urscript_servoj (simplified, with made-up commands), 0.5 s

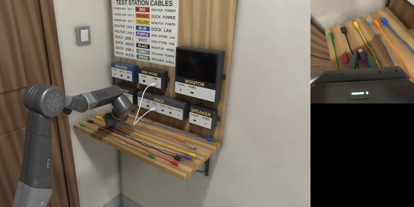R joints -7 27 70 43 67 -76, 609 166 819, 23 67 -71, 95 -32 0, 29. Torso joints 125. Base. Camera -201 -777 1426, 72 58 -37, 63 -78 0
servoj([-0.1293, 0.4650, 1.2174, 0.7582, 1.1682, -1.3180])
rq_move(189)
set_torso([0.125])
set_base([0.000, 0.000, 0.0000])

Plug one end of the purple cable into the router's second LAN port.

servoj([-0.1288, 0.4608, 1.2176, 0.7567, 1.1710, -1.3152])
rq_move(255)
